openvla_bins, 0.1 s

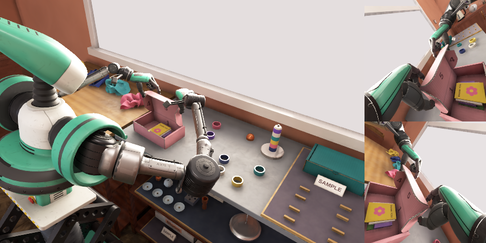R -13 -67 1212, -11 49 86, -22 -86 46, 23, tips 13 19 125, 15 73 126, 6 43 72, -10 40 64, -21 40 58. L -139 -129 1301, 46 76 47, -89 33 32, 38, tips 14 -7 124, 15 -75 126, 6 -43 74, -10 -40 66, -22 -39 60. Base. Camera 1590, 0 -83 -56

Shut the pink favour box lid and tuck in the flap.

128 128 128 130 131 130 65 128 128 128 128 128 128 128 128 129 128 128 129 128 128 128 128 128 128 128 127 124 41 128 124 127 128 131 127 128 128 128 128 128 128 128 128 128 128 128 128
